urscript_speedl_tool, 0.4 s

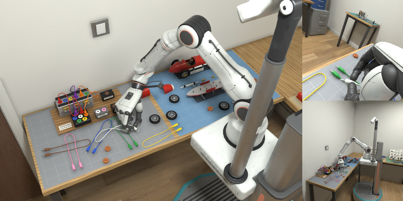R -95 1226 975, 6 94 -35, -64 -23 -73, 0, tips 24 51 154, 26 78 157, 9 62 94, -14 59 83, -31 58 75. Base. Camera 1269, -1 73 69, 100 1 0

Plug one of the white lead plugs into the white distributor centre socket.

speedl(in_tool([-0.053, 0.047, -0.076, -0.67, -0.70, 0.44]), a=5)
rq_move(254)
set_thumb([0.000, 0.000, 0.000])
set_index([0.000, 0.000, 0.000])
set_middle([0.000, 0.001, 0.005])
set_ring([0.001, -0.002, 0.007])
set_little([0.000, -0.003, 0.005])
set_base([0.000, 0.000, 0.000])
